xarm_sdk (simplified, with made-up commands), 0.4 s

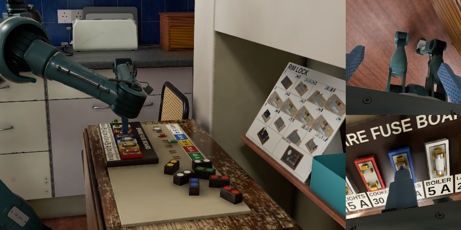R 406 -263 823, 0 0 -100, -66 -75 0, 0. L 311 167 1076, 0 0 -100, 0 -100 0, 110. Base. Camera -701 -1288 1294, 77 57 -27, 60 -80 1
right.set_servo_cartesian([405.8, -263.1, 823.2, -179.9, -0.1, -41.1])
right.set_gripper_position(0)
left.set_servo_cartesian([310.7, 167.1, 1075.9, 179.9, 0.0, 0.1])
left.set_gripper_position(850)
base.move(0.0, 0.0, 0.0)

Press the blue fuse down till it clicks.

right.set_servo_cartesian([406.0, -263.1, 817.1, -179.9, -0.1, -41.1])
base.move(0.1, 0.0, 0.0)
